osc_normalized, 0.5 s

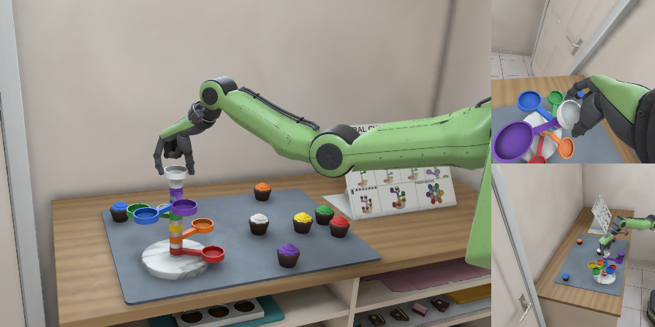R 773 -163 257, 0 0 -100, 100 -2 0, 27, tips -6 17 125, 35 72 125, 6 45 70, -10 42 62. Base. Camera 134 739 671, 42 -84 -34, -88 -46 5

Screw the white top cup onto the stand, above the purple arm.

[0.000, 0.000, 0.000, 0.000, 0.000, 0.000, 0.67, 0.068, -0.002, -0.008, -0.045, 0.001, -0.004, 0.000, 0.000, 0.000, 0.000, 0.000, 0.000, 0.000, 0.000, 0.000]
